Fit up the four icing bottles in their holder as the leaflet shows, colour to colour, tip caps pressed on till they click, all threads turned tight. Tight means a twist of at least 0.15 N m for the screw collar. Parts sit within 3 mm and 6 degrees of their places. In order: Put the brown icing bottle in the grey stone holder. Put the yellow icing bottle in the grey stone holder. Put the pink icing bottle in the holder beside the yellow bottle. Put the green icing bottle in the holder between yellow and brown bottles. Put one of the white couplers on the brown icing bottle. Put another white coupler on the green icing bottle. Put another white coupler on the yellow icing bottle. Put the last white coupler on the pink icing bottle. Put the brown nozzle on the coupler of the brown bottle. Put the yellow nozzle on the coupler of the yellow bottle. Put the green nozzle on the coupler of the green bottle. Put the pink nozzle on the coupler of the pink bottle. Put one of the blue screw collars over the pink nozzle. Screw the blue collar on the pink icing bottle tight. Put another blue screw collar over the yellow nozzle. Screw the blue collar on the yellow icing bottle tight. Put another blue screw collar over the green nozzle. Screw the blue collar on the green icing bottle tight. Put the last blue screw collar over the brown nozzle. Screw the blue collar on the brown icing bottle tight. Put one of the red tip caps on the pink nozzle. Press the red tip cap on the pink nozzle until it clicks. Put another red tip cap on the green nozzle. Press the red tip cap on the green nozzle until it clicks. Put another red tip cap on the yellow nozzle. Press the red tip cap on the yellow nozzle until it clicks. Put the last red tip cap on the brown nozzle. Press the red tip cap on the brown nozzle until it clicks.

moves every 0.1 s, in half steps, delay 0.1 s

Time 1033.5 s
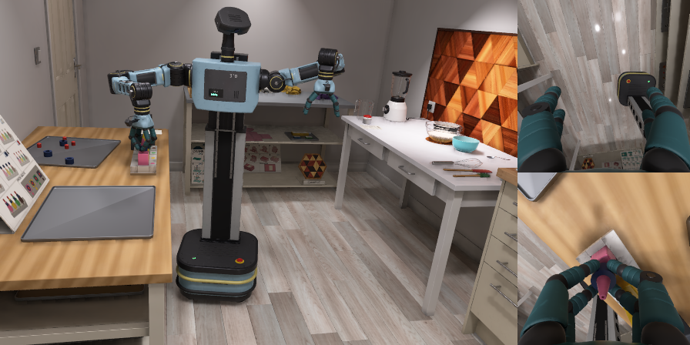C520 R396633680502600501414501551008t519488630i519512630m481511630r481488630e355582745 L574591705500600500400500500112t519566631i519434631m481434631r481566631e592551778

R499500502499520502500
hold
hold
hold
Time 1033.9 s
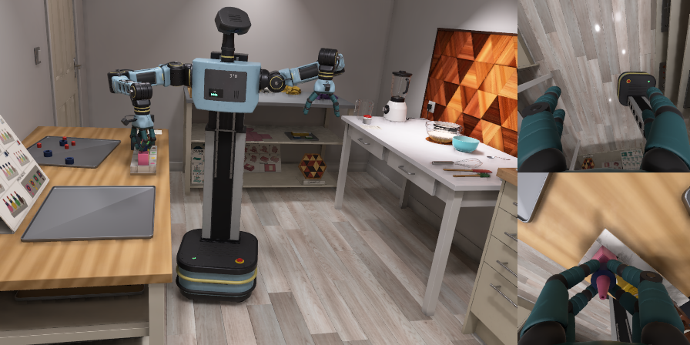C520 R396633680502600501423501564008t519488630i519512630m481511630r481488630e355581745 L574591705500600500400500500112t519566631i519434631m481434631r481566631e592551778

R499500502500496500500t500504499i500494498m500494498r500506498
R499500502500488500500t499500500i500499500m500501500r500499500
R499500502500462500500t500498500i500502500m500502500r500498500
R499500502501428498500t500496500i500504500m500504500r500496500
R499500502501394498500t500493500i500506500m500507500r500494500
